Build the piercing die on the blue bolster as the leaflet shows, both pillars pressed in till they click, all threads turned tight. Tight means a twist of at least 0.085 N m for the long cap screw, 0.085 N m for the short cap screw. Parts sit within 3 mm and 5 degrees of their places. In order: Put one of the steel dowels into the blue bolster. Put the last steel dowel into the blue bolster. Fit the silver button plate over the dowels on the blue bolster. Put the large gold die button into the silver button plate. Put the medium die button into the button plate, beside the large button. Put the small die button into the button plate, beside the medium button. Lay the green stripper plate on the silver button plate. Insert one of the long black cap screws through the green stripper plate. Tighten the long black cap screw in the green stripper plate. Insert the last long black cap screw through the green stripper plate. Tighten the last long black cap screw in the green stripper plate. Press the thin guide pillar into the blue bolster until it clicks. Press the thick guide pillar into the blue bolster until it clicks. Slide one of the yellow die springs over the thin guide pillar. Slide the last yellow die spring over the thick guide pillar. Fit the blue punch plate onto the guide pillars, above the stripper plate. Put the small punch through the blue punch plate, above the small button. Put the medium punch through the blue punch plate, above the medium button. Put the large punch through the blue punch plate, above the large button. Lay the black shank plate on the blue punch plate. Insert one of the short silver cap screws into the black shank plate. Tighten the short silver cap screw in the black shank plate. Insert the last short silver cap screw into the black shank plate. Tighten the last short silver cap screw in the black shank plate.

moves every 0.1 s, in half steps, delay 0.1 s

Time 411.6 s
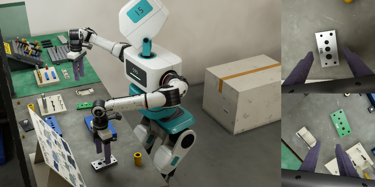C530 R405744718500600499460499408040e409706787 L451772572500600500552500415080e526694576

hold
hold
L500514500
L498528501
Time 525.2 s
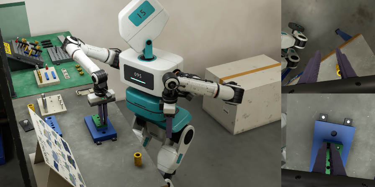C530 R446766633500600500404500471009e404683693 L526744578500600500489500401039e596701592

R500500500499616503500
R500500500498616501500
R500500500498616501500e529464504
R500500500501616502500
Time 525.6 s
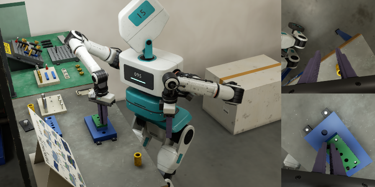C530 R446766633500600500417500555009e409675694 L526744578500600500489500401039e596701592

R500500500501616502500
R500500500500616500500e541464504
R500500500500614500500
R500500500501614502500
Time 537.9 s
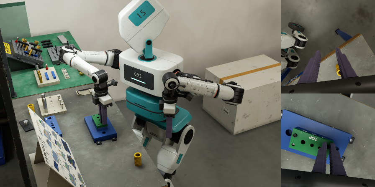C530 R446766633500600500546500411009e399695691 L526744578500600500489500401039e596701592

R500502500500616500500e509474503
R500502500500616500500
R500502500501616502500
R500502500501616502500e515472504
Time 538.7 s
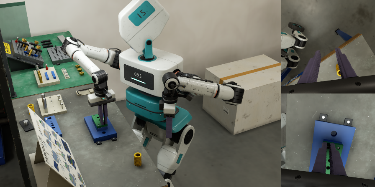C530 R446767633500600500404500471009e403684693 L526744578500600500489500401039e596702592

R500500500500616500500
R500500500501616502500e527466504
R500500500501616502500
R500500500501616502500
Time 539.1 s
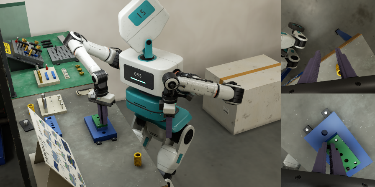C530 R446767633500600500416500555009e408677694 L526744578500600500489500401039e596701592

R500500500500616500500
R500500500498616501500e539460505
R500500500499616503500
R500500500501616502500
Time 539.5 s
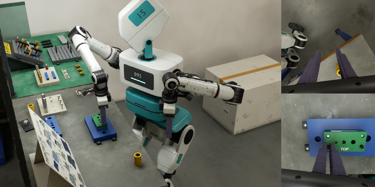C530 R446767633500600500489500599009e415669695 L526744578500600500489500401039e596701592

R500500500500590500500
R500500500500542500500
R500500500500510500500
hold
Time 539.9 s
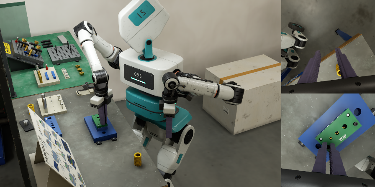C530 R446767633500600500549500587009e422664695 L526744578500600500489500401039e596701592

hold
R500500500500500500510
R500500500500500500508
hold
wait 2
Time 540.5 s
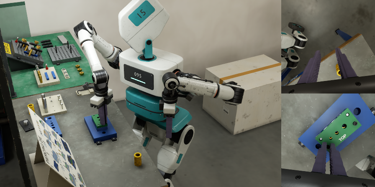C530 R446767633500600500550500587017e422664695 L526744578500600500489500401039e596701592

hold
R500500500500474500500
R500500500500426500500
R500500500500394500500
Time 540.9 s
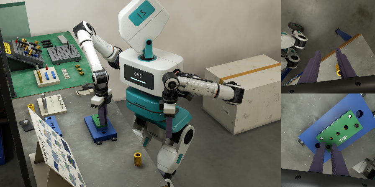C530 R447767633500600500536500593017e421664695 L526744578500600500489500401039e596701592

R500500500500386500500
R500500500500384500500
R500500500500384500500e471532496
R500500500500384500500
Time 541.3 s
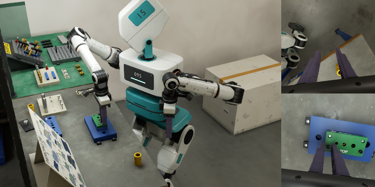C530 R446767633500600500452500588017e412672695 L526744578500600500489500401039e596701592

R500500500500384500500
R500500500500384500500
R500500500500384500500e479530495
R500500500500384500500
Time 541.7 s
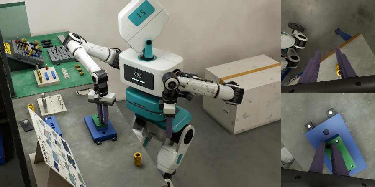C530 R446766633500600500402500519017e406679694 L526744578500600500489500401039e596701592

R500500500500384500500
R500502500502384499500
R500500500502384499500e489524495
R500500500500386500500
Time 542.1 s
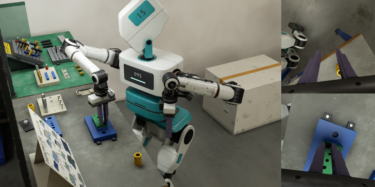C530 R446767633500600500422500437017e402687693 L526744578500600500489500401039e596701592

R500500500500384500500
R500500500500384500500
R502500499500384500500e492522496
R503500501500384500500
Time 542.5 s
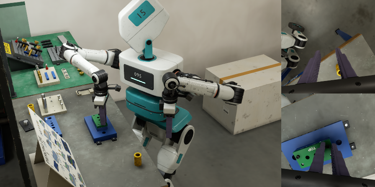C530 R446766633500600500498500400017e399692692 L526744578500600500489500401039e596701592

R500500500500384500500
R500500500502384499500
R500500500500384500500e497516495
R500500500500384500500
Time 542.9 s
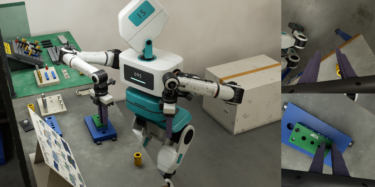C530 R447766633500600500576500435017e398698691 L526744578500600500489500401039e596701592

R500498500500384500500
R500500500500384500500
R500500500501384502500e498516494
R500500500501410502483
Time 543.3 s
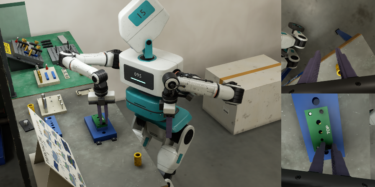C530 R446766634500600500599500517017e397702690 L526744578500600500489500401039e596701592

R500500500500456500500
hold
hold
hold
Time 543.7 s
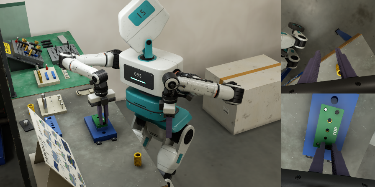C530 R446766634500600500589500545011e397704689 L526744578500600500489500401039e596701592

hold
R500500500500526500500
R500500500500574500500
R500500500500606500500e505478504
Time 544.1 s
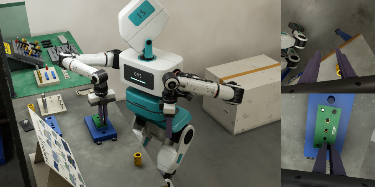C530 R446766634500600500595500531008e397703689 L526744578500600500489500401039e596701592

R500500500500614500500
R500500500500616500500
R500500500500616500500
R500500500500616500500e508474504
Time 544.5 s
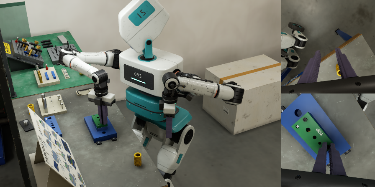C530 R446766634500600500585500448008e397699690 L526744578500600500489500401039e596701592

R500500500500616500500
R500500500501616502500
R500500500501616502500
R500500500500616500500e509472506
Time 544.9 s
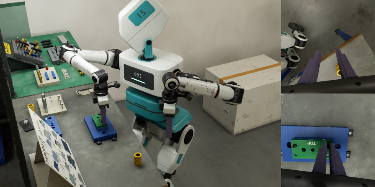C530 R446766633500600500515500401008e399694691 L526744578500600500489500401039e596701592

R500500500500616500500
R500500500500616500500
R500500500500616500500
R500500500500616500500e516468506
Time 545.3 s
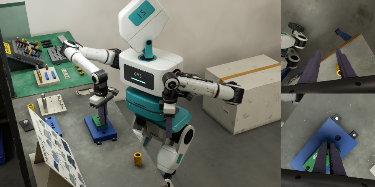C530 R446766633500600500434500425008e401689692 L526744578500600500489500401039e596701592

R500498500501616502500
R498498501501616502500
R500498500498618501500
R500500500498618501500e522464507
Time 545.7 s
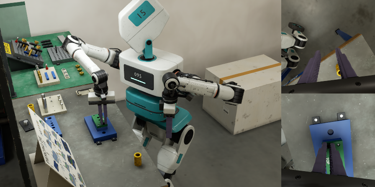C530 R446766633500600500400500503009e404682693 L526744578500600500489500401039e596701592

R500500500500616500500
R500500500500616500500
R500500500501618502500
R500500500501618502500e536462503
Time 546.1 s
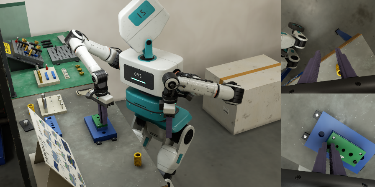C530 R447766633500600500438500579009e409675694 L526744578500600500489500401039e596701592

R500498500500616500500
R500498500500616500500
R498498501501616502500
R498498501501592502500
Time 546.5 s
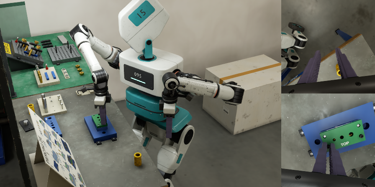C530 R447766633500600500521500598008e416668695 L526744578500600500489500401039e596701592

R500498500501544502500
R500498500500512500500
hold
hold
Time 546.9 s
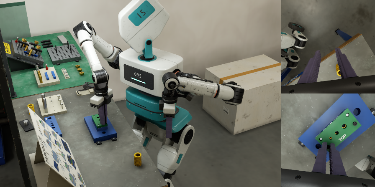C530 R446766633500600500550500587008e421664695 L526744578500600500489500401039e596701592

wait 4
R500496500500500500510
R500496500500500500509
hold
hold
hold
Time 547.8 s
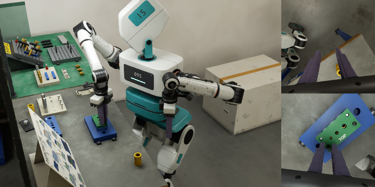C530 R446766633500600500550500587017e421664696 L526744578500600500489500401039e596701592

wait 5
R500502500
hold
R500502500
hold
hold
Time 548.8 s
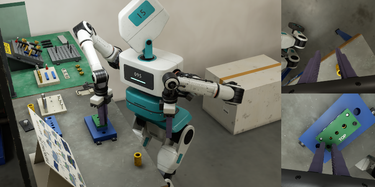C530 R446766633500600500550500587017e421664695 L526744578500600500489500401039e596701592

hold
R500494500
R497488502500496500517
R477476513500480500500
R452466525500462500500
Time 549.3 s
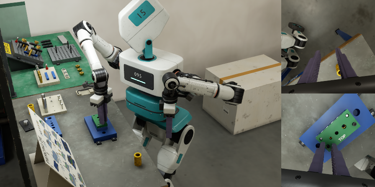C530 R446764634500600500547500588017e421664696 L526744578500600500489500401039e596701592

R431470537500446500500
R418478546500432500500
R412482548503426501500
R412482548503426501500e448530569
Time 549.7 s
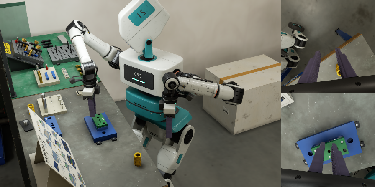C530 R430758642500600499505501600023e409667709 L526744578500600500489500401039e596701592

R412482548501428502500
R412480548501426502500
R412480548501426502500
R410482546500426500500
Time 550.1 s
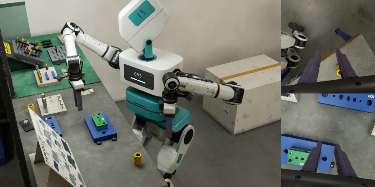C530 R411754653500600500451500587034e398675724 L526744578500600500489500401039e596701592

R410482549500426500500
R412482548501426502500e486532551
R412482548501426502500e490526543
R410480546501426502500
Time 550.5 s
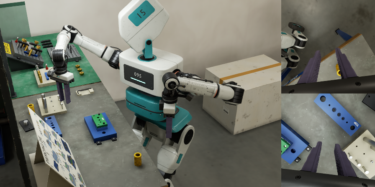C530 R391750663500600499412501548034e393684738 L526744578500600500489500401039e596701592

R410480546501426502500
R412484548501426502500
R413490547501428502500
R418498543501432502500
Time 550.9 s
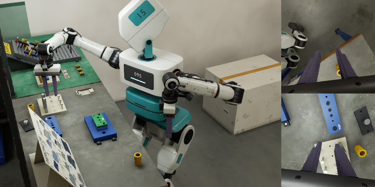C530 R372746674500600499400500495034e391691745 L526744578500600500489500401039e596701592

R439514532501450502500e497510507
R466526518501470502500e499508506
R485518506
hold
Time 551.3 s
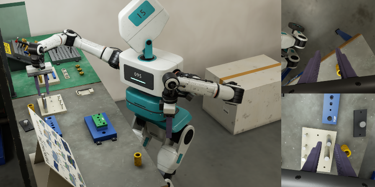C530 R360749680500600500407500464034e390694748 L526744578500600500489500401039e596701592

hold
R502500499
R502502499
R502518499
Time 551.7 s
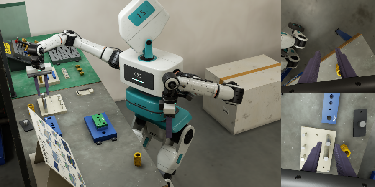C530 R360750680500600500407500464034e390695748 L526744578500600500489500401039e596701592

R501536497
R499544498
R500546500
R501542502
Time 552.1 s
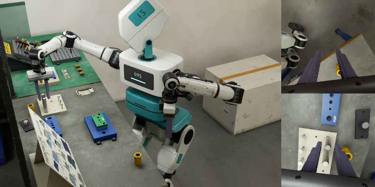C530 R360757679500600500407500464034e389697748 L526744578500600500489500401039e596701592

R500536500
R500522500500498500500
hold
hold
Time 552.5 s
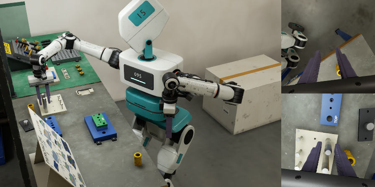C530 R360764680500600500407500463034e388700749 L526744578500600500489500401039e596701592

R500500500500500500466
hold
hold
hold
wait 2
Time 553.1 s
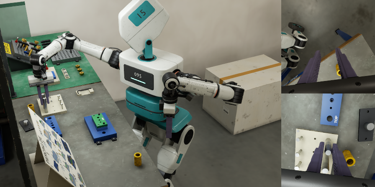C530 R360764680500600500407500463018e388700749 L526744578500600500489500401039e596701592

hold
hold
R500484500
R500470500
R499458498
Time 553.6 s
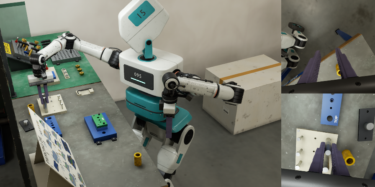C530 R360762680500600500407500463017e388699749 L526744578500600500489500401039e596702592

R505456497
R526454482500494500500e505476489
R551458468500486500500e507468481
R572468453500480500500
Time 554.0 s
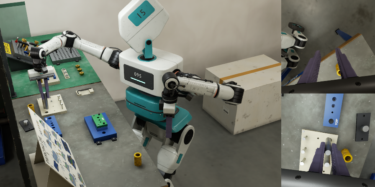C530 R364752677500600500408500460017e389696748 L526744578500600500489500401039e596701592

R585478447500478500500
R588480445500478500500
R590480444499478498500
R590480444499476498500e511468452
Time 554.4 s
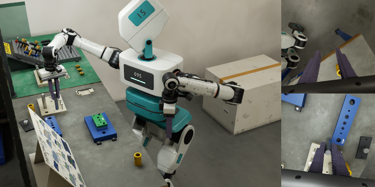C530 R382747666499600500416499446017e390690741 L526744578500600500489500401039e596701592

R588480445499476498500e515466447
R588480445499478498500e515468444
R589480442499478498500e519470439
R588480445500476500500e523470434
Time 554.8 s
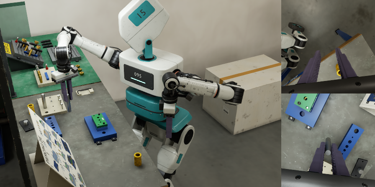C530 R402743653500600500427500432017e393683729 L526744578500600500489500401039e596701592

R588480445500476500500e526474434
R588480445499478498500e529476432
R587482443499478498500e533478432
R587482443500476500500e539480430
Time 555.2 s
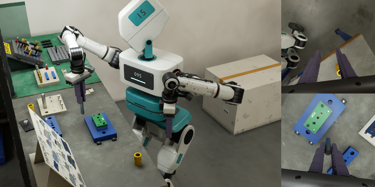C530 R421739641500600501440500420017e399677714 L526744578500600500489500401039e596701592

R588484445500476500500e542484430
R585504447499478498500e540494434
R578530452499480498500e533504439
R556562465497486499500e517518450
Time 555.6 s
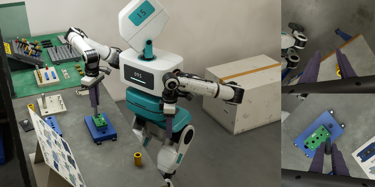C530 R440739629500600501455501411017e408674699 L526744578500600500489500401039e596701592

R531584479497492499500e503526464
R513578491499496498500
R503556498
R500528500
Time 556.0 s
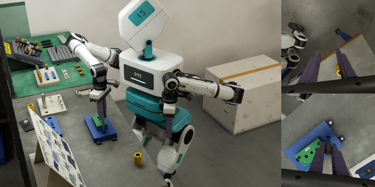C530 R447755625500600500460500408017e410678690 L526744578500600500489500401039e596701592

hold
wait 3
R498502501
R498504501
R500508500
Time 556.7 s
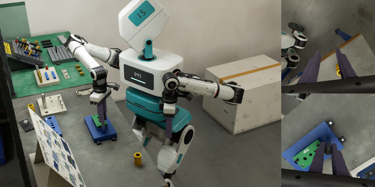C530 R447757625500600500460500408017e409680689 L526744578500600500489500401039e596701592

R500508500
hold
hold
R500500500
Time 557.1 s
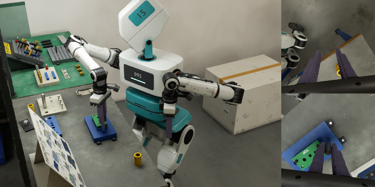C530 R447759625500600500460500408017e408681689 L526744578500600500489500401039e596701592

R500500500501500502500
hold
R498500501
R498510501
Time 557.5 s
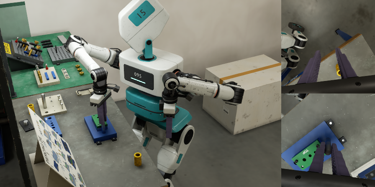C530 R447759625500600500460500408017e409681689 L526744578500600500489500401039e596701592

R498520501
R498522501
R498520501
R498518501
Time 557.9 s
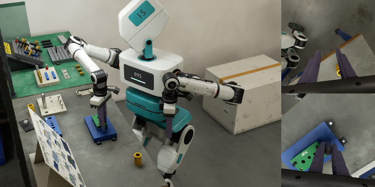C530 R447762625500600500460500408017e408682688 L526744578500600500489500401039e596701592

R498524501
R498524501
hold
hold
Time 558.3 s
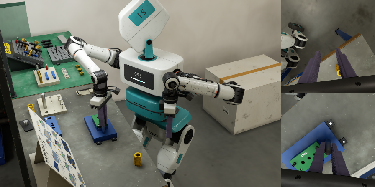C530 R447762625500600500460500408017e408682688 L526744579500600499489499401039e596701592

R498516501
R498506501
R498498501
R498492501
R498490501
